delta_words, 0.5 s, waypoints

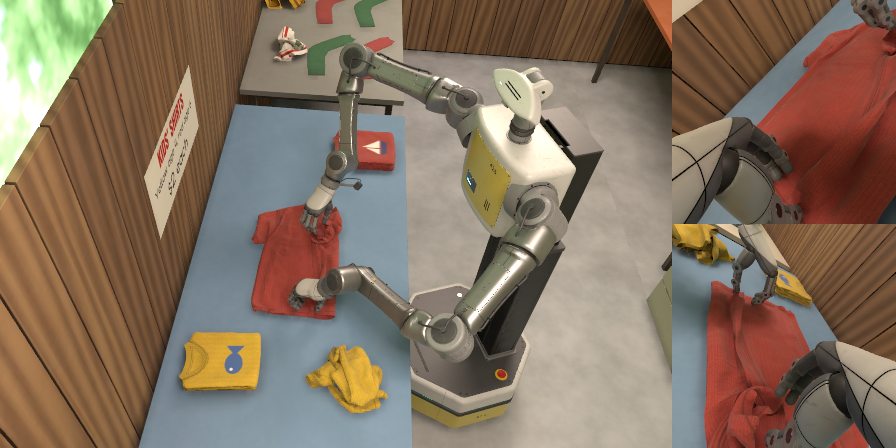R 9 1525 1365, 0 100 0, -67 0 -74, 36, tips 14 25 134, 25 77 135, 7 77 135, -11 77 131. L -16 1562 1067, 1 100 -1, 92 -1 -40, 36, tips 14 -25 134, 25 -76 135, 7 -77 135, -11 -77 131. Base. Camera 1590, 3 74 67, 100 -4 0

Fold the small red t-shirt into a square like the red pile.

R left 23 up 56 away 74 cw 26 close 1t500500500i500500500m500500500r500500500 L left 83 up 82 near 24 tipaway 0 open 1t500500500i500500500m499500500r500501500 B500500500
